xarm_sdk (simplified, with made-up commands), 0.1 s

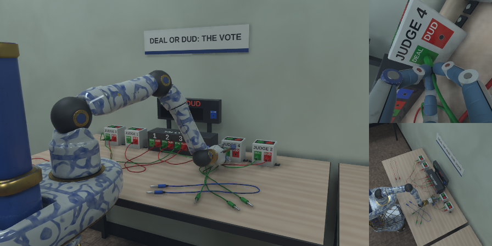R 698 -241 43, 97 -1 -26, -26 -1 -97, 4, tips 0 -7 145, 10 7 148, -9 5 147. Base. Camera -575 -671 489, 88 43 -21, 44 -90 -2
arm.set_servo_cartesian([697.9, -241.3, 43.4, -104.9, -0.5, -90.5])
arm.set_gripper_position(24)
arm.move_thumb(0.0, -7.4, 145.1)
arm.move_index(10.1, 6.7, 147.6)
arm.move_middle(-9.0, 5.3, 147.1)
base.move(0.0, 0.0, 0.0)

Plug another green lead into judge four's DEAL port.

arm.set_servo_cartesian([707.2, -239.6, 43.2, -105.0, -0.5, -90.4])
arm.set_gripper_position(18)
arm.move_thumb(0.0, -12.4, 148.1)
arm.move_index(7.1, 2.7, 145.5)
arm.move_middle(-8.2, 4.4, 146.9)
base.move(0.1, 0.0, 0.0)
